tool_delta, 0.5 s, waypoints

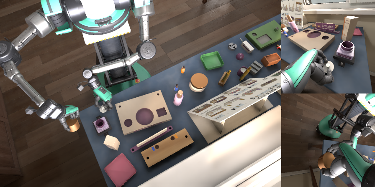R -381 911 258, 7 89 -46, 9 45 89, 51, tips 15 13 124, 24 79 125, 6 80 125, -10 43 56, -22 41 51. L -258 1022 367, -19 84 -50, -94 -1 34, 14, tips 17 -26 105, 18 -67 106, 6 -43 70, -10 -41 62, -21 -39 56. Base. Camera 1026, -5 91 41, 100 5 0

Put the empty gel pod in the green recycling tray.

R500500500500500500485t502521497i499491499m500488497r500500500l501499501 L535495469493500511501t500501501i499498501m500500504r500500504l500500504 B500500500
